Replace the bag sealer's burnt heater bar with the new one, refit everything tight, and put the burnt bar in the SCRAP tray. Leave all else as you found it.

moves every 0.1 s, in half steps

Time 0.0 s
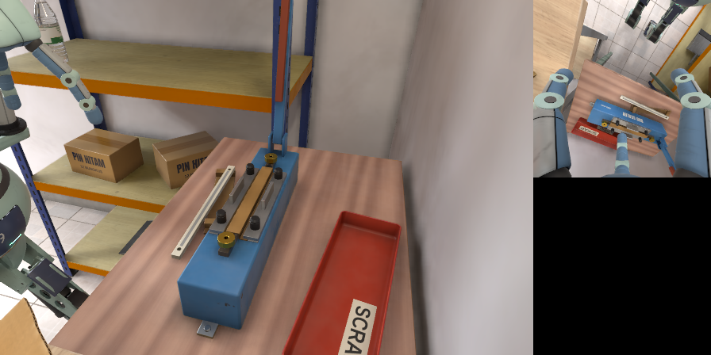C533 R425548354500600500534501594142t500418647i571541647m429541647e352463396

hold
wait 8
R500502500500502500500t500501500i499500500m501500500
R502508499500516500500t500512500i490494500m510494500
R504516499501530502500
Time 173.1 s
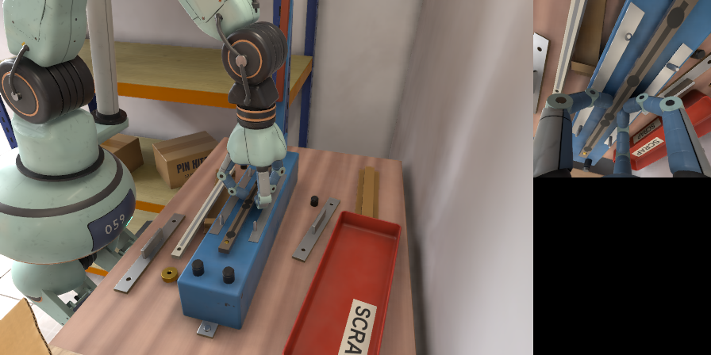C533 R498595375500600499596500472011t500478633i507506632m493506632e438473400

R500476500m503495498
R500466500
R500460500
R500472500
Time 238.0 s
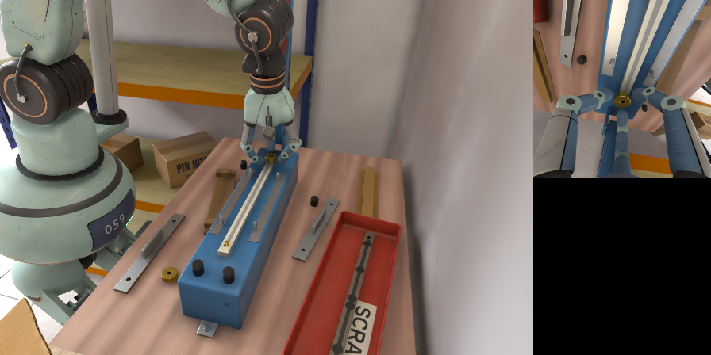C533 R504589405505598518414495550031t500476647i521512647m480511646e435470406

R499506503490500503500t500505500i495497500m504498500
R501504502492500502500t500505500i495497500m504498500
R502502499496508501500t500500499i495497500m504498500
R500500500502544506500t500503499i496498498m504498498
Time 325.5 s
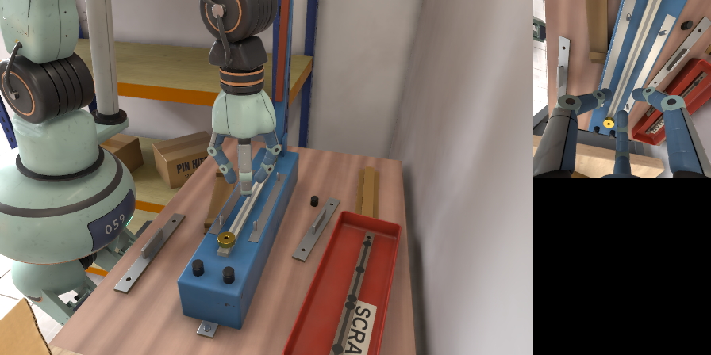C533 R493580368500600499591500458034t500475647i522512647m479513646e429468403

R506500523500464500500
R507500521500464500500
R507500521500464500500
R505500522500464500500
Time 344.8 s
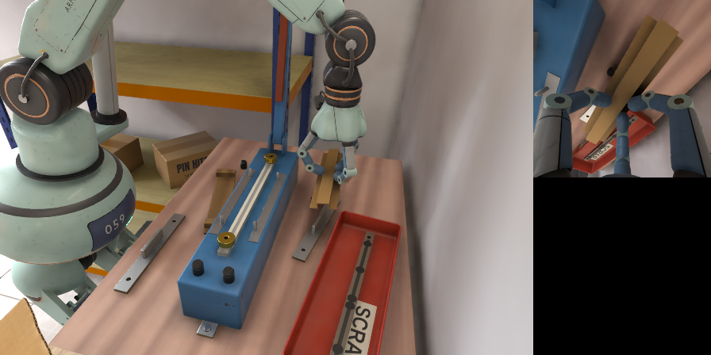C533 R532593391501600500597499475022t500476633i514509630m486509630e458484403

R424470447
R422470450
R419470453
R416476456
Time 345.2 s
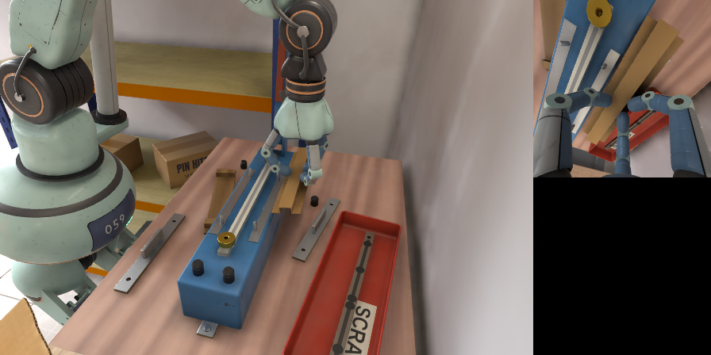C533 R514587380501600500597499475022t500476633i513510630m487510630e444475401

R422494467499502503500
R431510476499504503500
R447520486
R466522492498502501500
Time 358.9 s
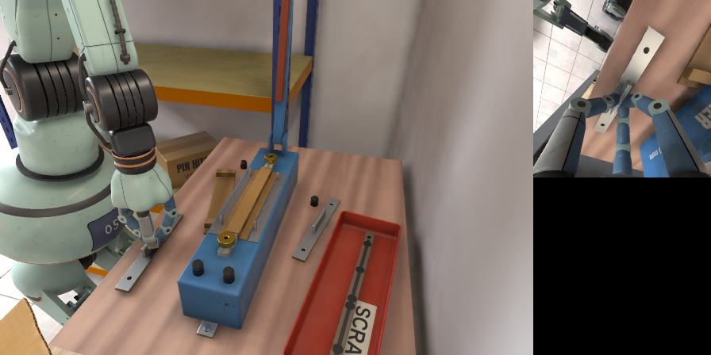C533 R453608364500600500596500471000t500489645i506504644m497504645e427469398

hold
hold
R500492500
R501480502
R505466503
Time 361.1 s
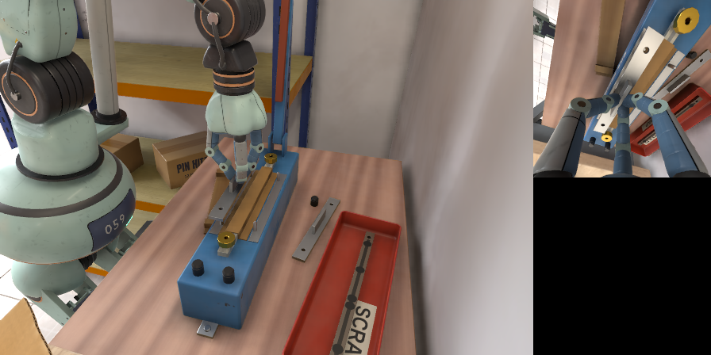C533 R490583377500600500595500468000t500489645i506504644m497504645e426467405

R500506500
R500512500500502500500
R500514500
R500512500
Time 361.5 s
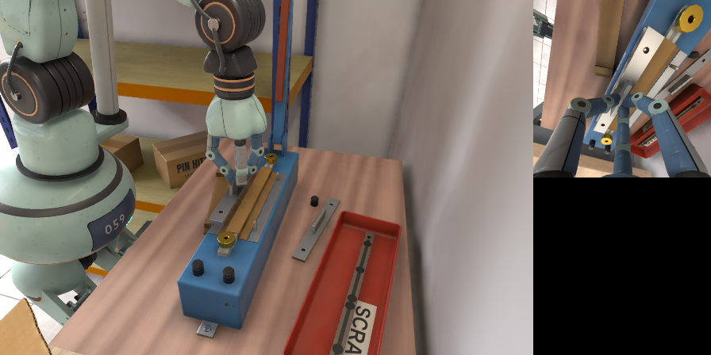C533 R490585377500600500595500467000t500489645i506504644m497504645e427468404

hold
hold
hold
R500506500
R500512500
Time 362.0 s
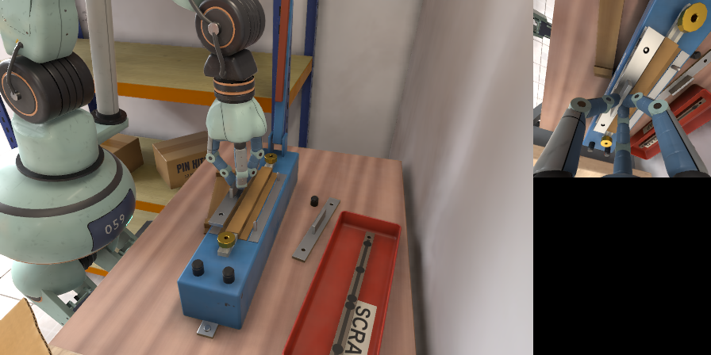C533 R490586377500600499595500467000t500489645i506504644m497504645e428468404

R500514500
R500512500
R500508500
hold
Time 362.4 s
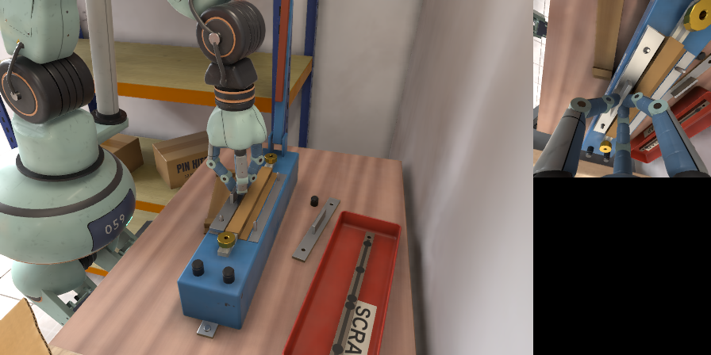C533 R490589377500600500595500467000t500489645i506504644m497504645e430469403

hold
hold
Rt500521487i475485480m525484478
Rt500499500i499500500m501500500
Rt500498500i501501500m498501500
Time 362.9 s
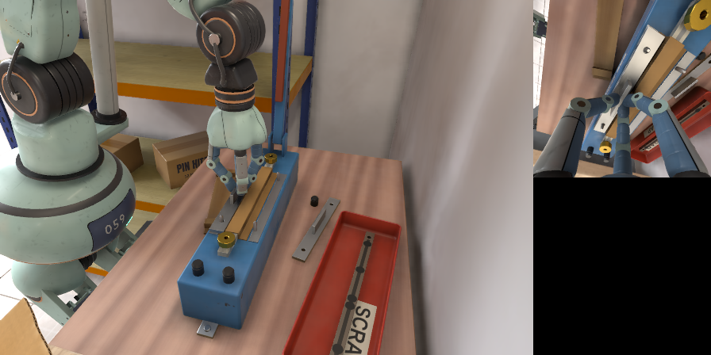C533 R490589377500600500595500467002t500488645i507504645m496505646e430469403

Rt500497500i503502500m497502500
Rt500498499i503501499m498501499
hold
hold
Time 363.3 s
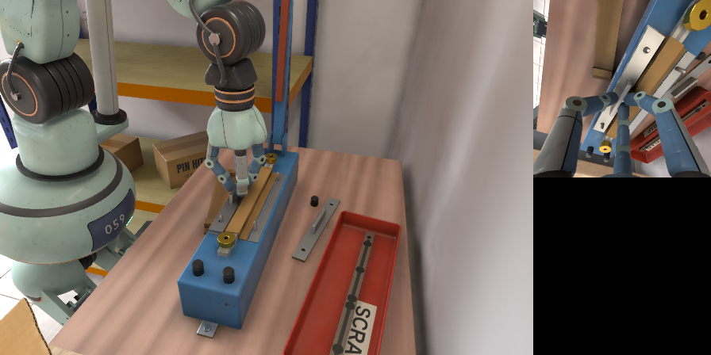C533 R490589377500600500595500467008t500484645i510506645m493506646e430469403

Ri502501500m496502500
Rt500500501i503502502m493503501
Ri503502502m493502501
Rt500499502i503502502
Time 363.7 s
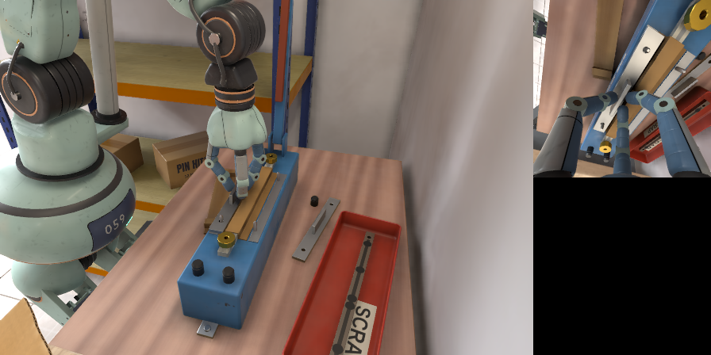C533 R490589377500600500595500467015t500484646i513508646m487509646e430469403

Rt500499501
hold
R503488501m499500500
R505464503i501500500
R528456503500502500500
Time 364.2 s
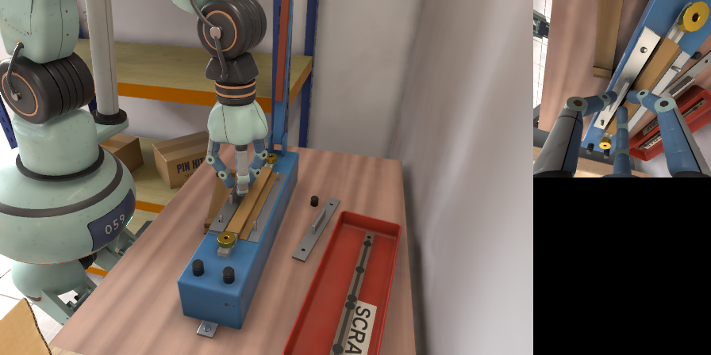C533 R490587377500600500595500467018t500483647i514509647m485509646e428468404

R566468504500506500500
R597488506501508502500
R607496507501510502500
R604506508500510500500
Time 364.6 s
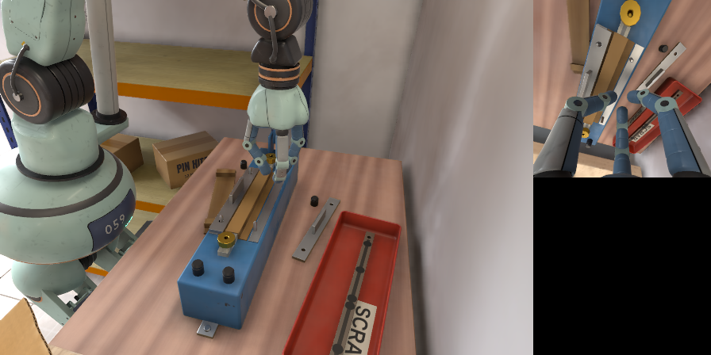C533 R506581378499600500593501463019t500483647i515508647m485509646e439472402

R601520507499510498500
R583544504501508497500
R554572503501508497500
R528582501499508498500
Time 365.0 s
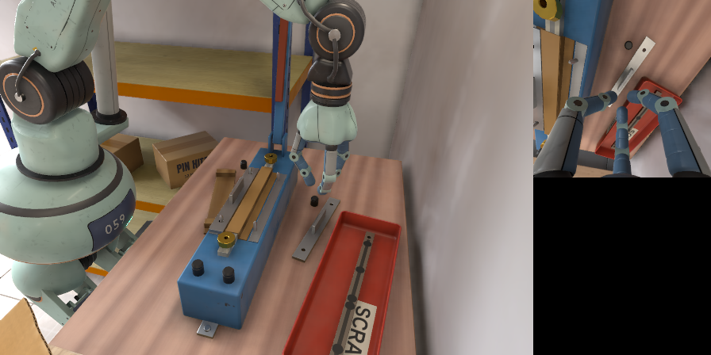C533 R526591379499600500590501456019t500483647i515508647m485509646e455483399

R511572501499506498500
R502548499499504498500
R497522499
hold
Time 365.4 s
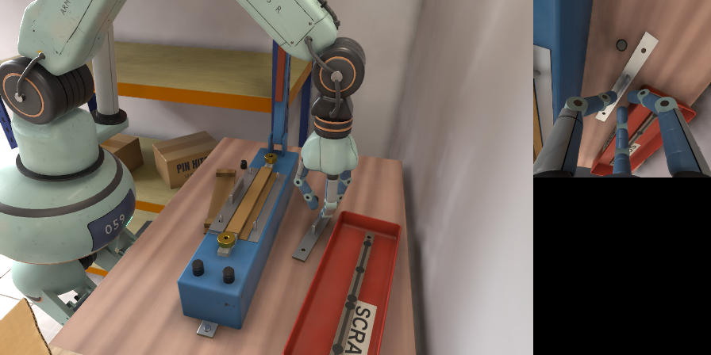C533 R528602379500600500588500453019t500483647i515508647m485509646e460487398

hold
hold
R500518500
R500532500
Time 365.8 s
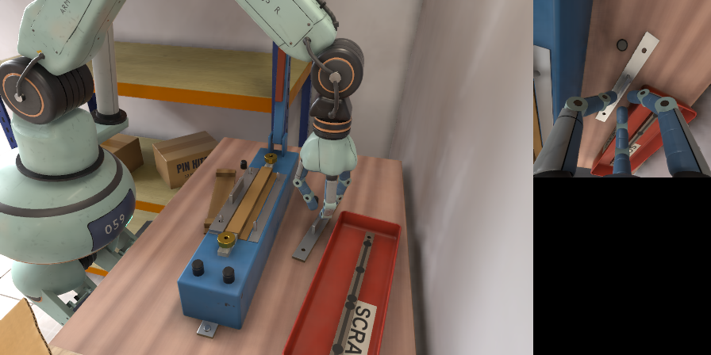C533 R527603379500600499588500453019t500483647i515508647m485509646e460487397

R500534500
R500524500
R500512500
hold
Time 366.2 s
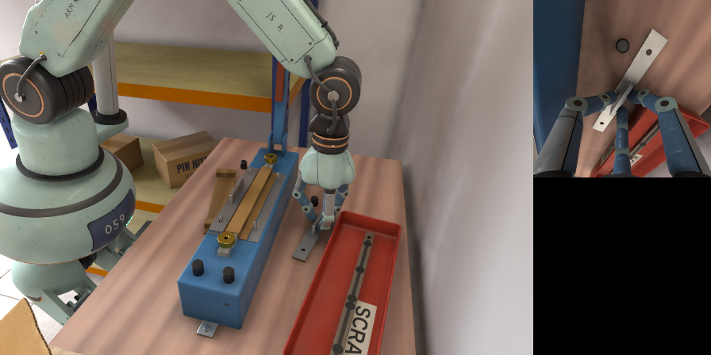C533 R527608379500600500588500453019t500483647i515508647m485509646e463490397

hold
Rt500505500i495498500m504498500
R501500502
Rt500505500i495497500m504498500
Rt500501500i495497500m504497500
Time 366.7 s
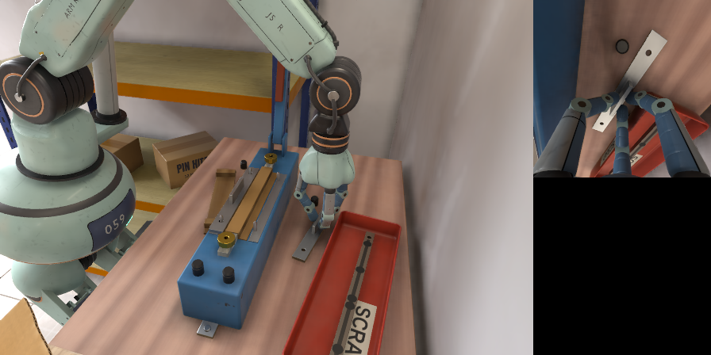C533 R527608379500600499588500453011t500487647i511507647m488507647e462490397

Ri500499500m504497500
Rm505497499
Rm505496499
Rm505496499
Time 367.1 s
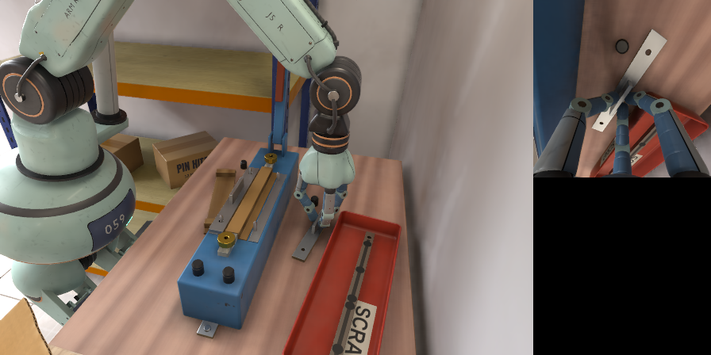C533 R527608379500600499588500453008t500486647i511506647m492506647e462490397

Rt500509496i490494494m509494494
Rt500525485i471483477m527483476
Rt500537471i460477457m538476455
Rt500540466i460476450m539475449
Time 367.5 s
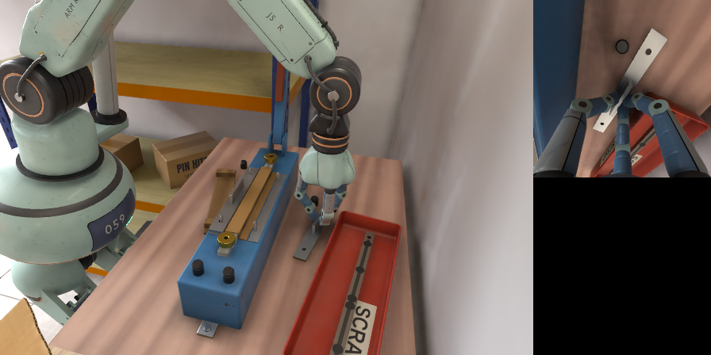C533 R527608379500600500588500453001t500488646i506504645m496504645e463490397

Rt500539467m539475448
Rt500538468i461476451m539475448
hold
hold
R500492500
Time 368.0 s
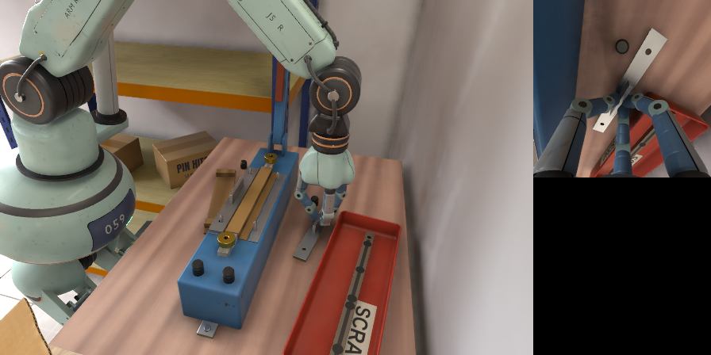C533 R527608379500600500588500453000t500489646i505505644m496505645e463490397

R500480500
R499464498
R494452496500498500500
R476442485500492500500
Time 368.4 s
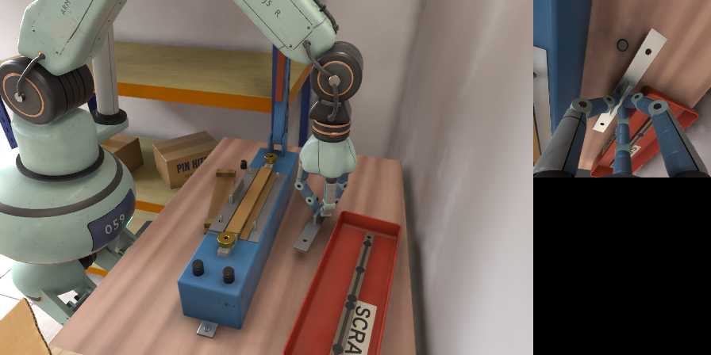C533 R527601379500600499588500453000t500489646i505505644m496505645e459487398

R456436474500486500500
R442432471500482500500
R438434472500482500500
R435446481501484502500
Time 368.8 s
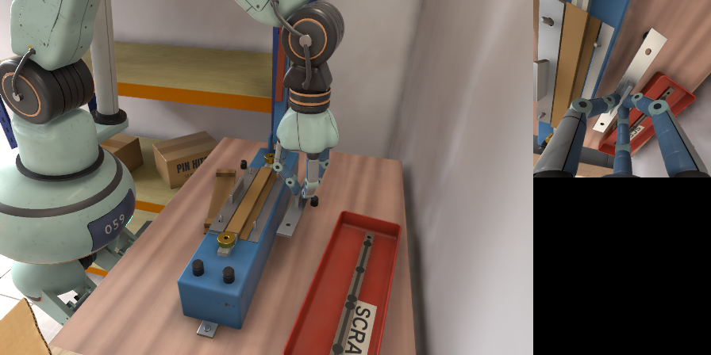C533 R517589374501600499593499463000t500489646i505505644m496505645e446477398

R436464490501488502500
R446484501501492502500
R460498507
R478502505498498501500
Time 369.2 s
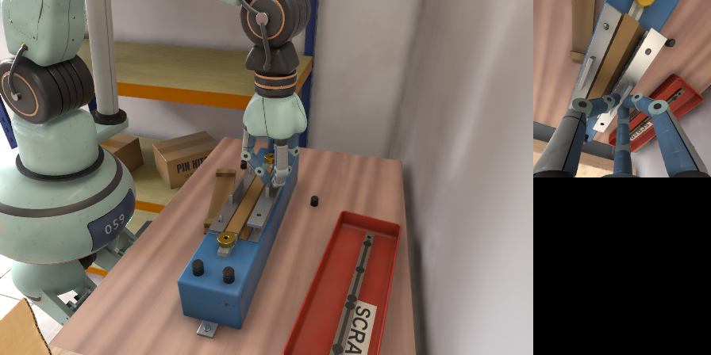C533 R504583373500600500596500470000t500489646i505505644m496505645e436472401

hold
hold
hold
R501506502
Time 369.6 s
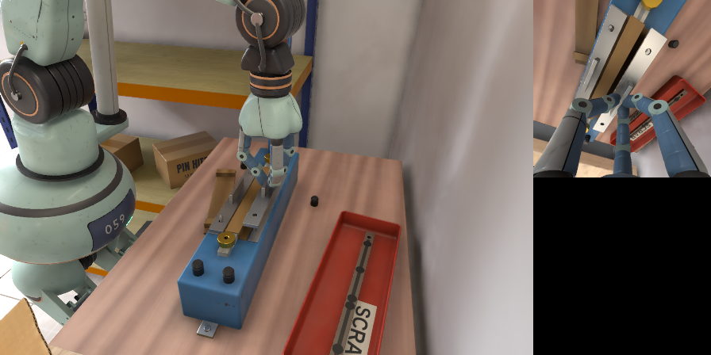C533 R503583373500600499596500471000t500489646i505505644m496505645e436471401

R501514504
R501514502
R500512500
hold
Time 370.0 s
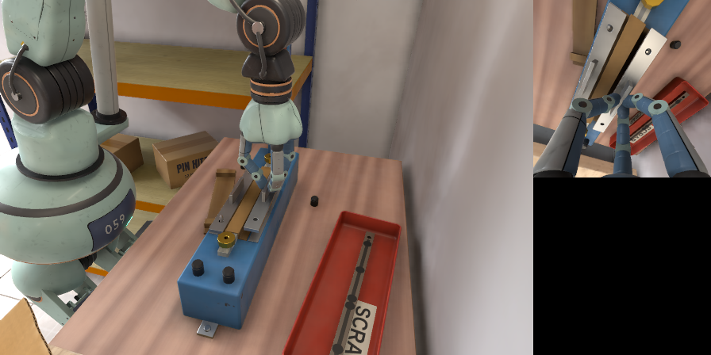C533 R503586373500600499596500471000t500489646i505505644m496505645e437472401

R500502500
hold
hold
R500506500
R500512500
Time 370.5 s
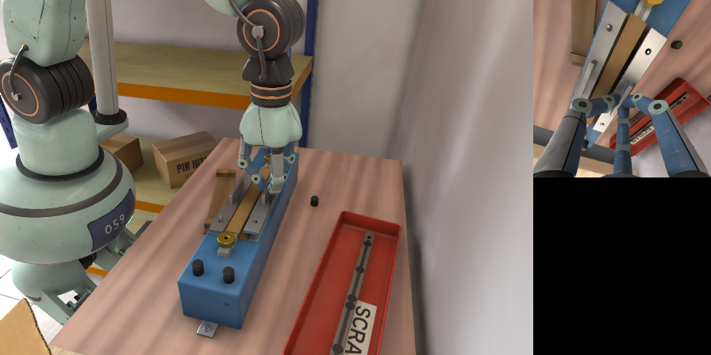C533 R503587373500600499596500471000t500489646i505505644m496505645e438472400

R500516500
R500514500
hold
hold
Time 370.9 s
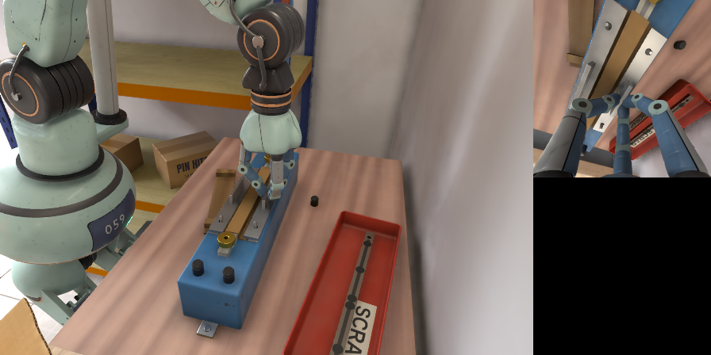C533 R503589373500600499596500471000t500489646i505505644m496505645e439473400

R500500500
hold
Rt500530478i467480466m533479464
Rt500511494i487492491m514491490
Rt500499500i501500500m499500500
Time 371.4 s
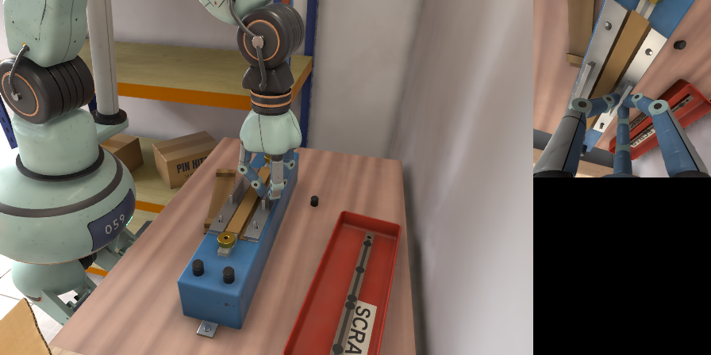C533 R503589373500600499596500471002t500488646i506505645m496505645e439473400

Rt500497500i502501500m498501500
Rt500496500i504502500m496502500
Rt500495499i505502500m493503500
Rt500495500i505502501m492503501
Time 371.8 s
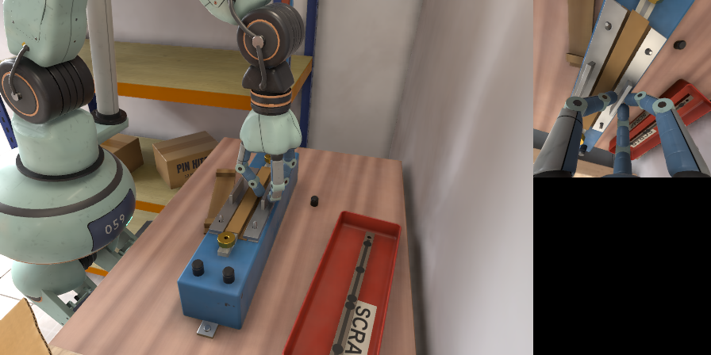C533 R503589373500600499596500471013t500483646i511507645m490508646e439473400

Rt500499501i505502502m494502501
Rt500501501
Rm498500500
hold
hold
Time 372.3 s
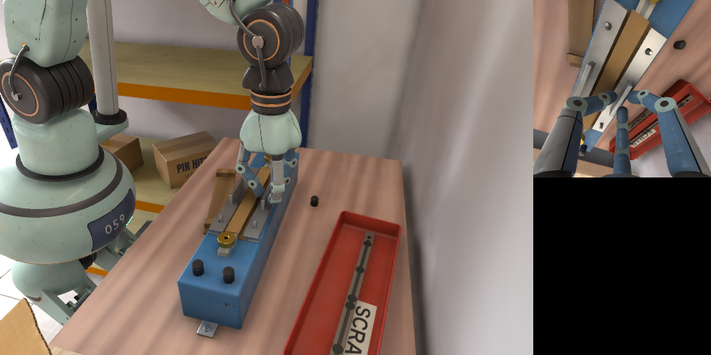C533 R503589373500600499596500471019t500483647i514509647m485509646e439473400

R501478502502502499500t500495500i505502500m496502500
R504460505502506499500
R516462518501518502500
R532478534501528502500t500499500
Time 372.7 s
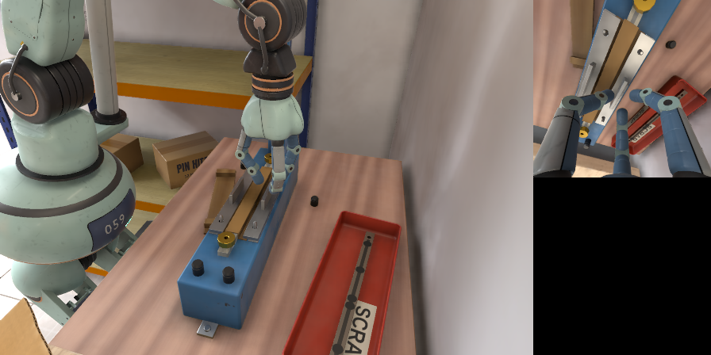C533 R505583375500600500594500465027t500478647i519510647m482511646e437472401

R541490541500534500500
R541496543500534500500
R540498544500534500500
R540500544500534500500
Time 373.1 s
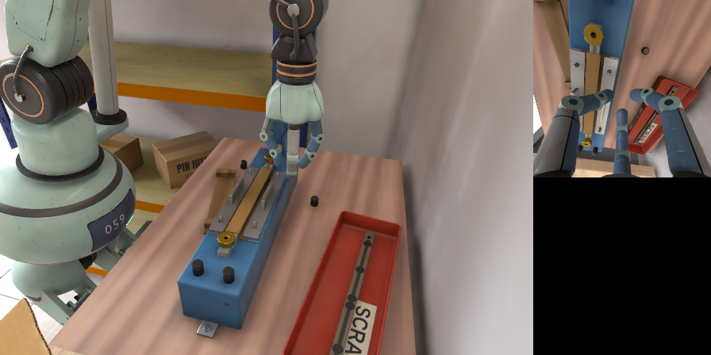C533 R514581384500600499582500442028t500478647i519511647m481511646e441474403

R540502544500534500500
R541506541502534499500
R538516540502534499500
R535528535500534500500
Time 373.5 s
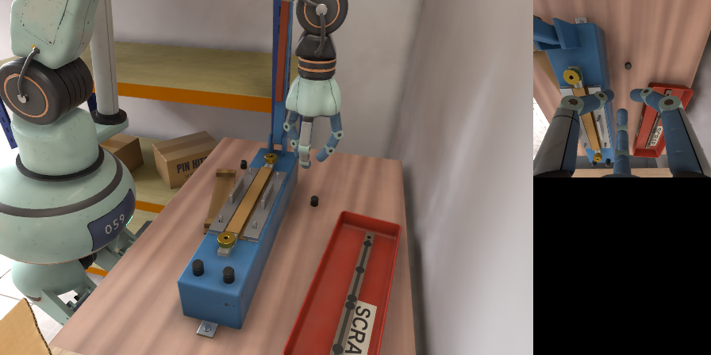C533 R522583393499600500564500423028t500478647i519511647m481511646e448477405

R526540527499534498500
R519550519499534498500
R509556510500534500500
R503558503502534499500
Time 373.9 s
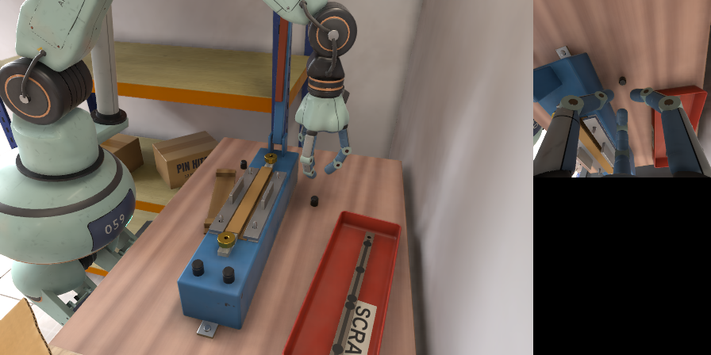C533 R527594398499600499542500409028t500478647i519511647m481511646e455482405

R500556500501532497500
R500548500499526498500
R500528500500516500500
R500510500
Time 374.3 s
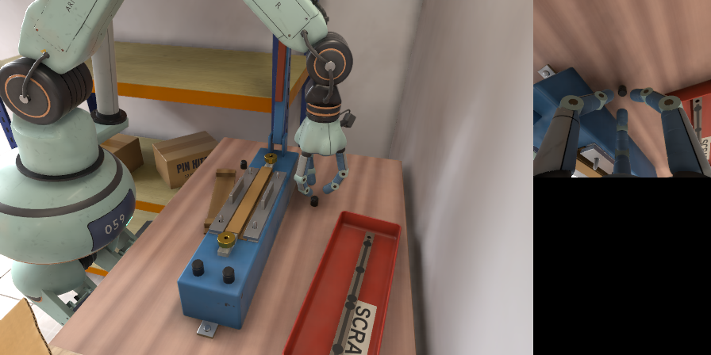C533 R527603398500600500525500403028t500478647i519511647m481511646e460485405

hold
hold
R500516500
R502532499
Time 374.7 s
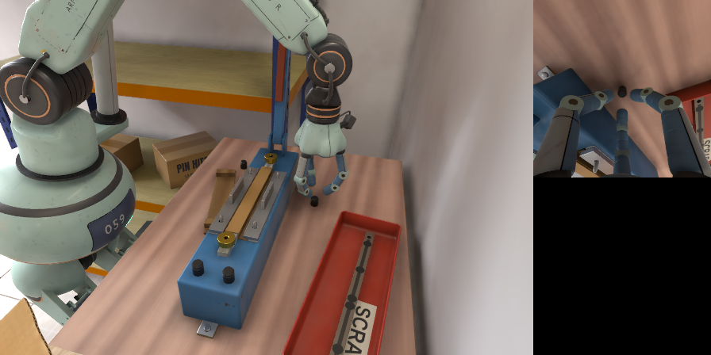C533 R527605398500600500524500403028t500478647i519511647m481511646e460486405

R502534499
R500524500
R500512500
R500504500
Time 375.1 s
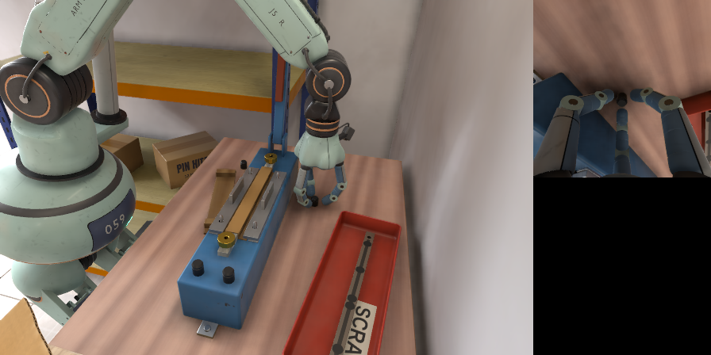C533 R527610398500600500524500403028t500478647i519511647m481511646e463488404

hold
hold
Rt500506500i495498500m504498500
hold
R501500502t500506500i495498500m504498500
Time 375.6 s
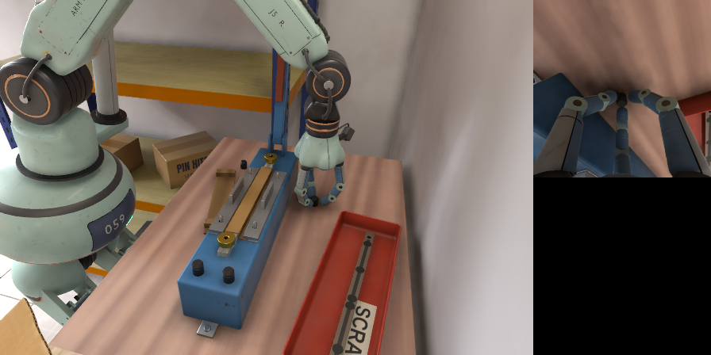C533 R527610398500600500524500403020t500483647i516509647m484509647e463489404

Rt500506500i495497500m504497500
Rt500506500i495497500m504497500
Rt500506500i495497500m504497500
Rt500503498i496497498m504498498
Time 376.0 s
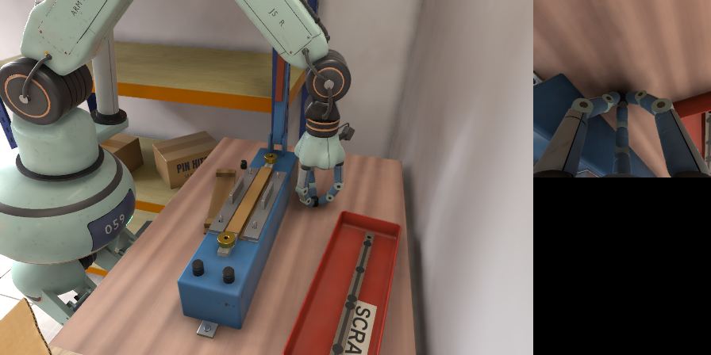C533 R527610398500600500524500403013t500487648i513508648m487508647e463489404

Rt500507495i490494493m510494494
Rt500512493i484491490m516491490
Rt500513493i484491490m516491490
hold
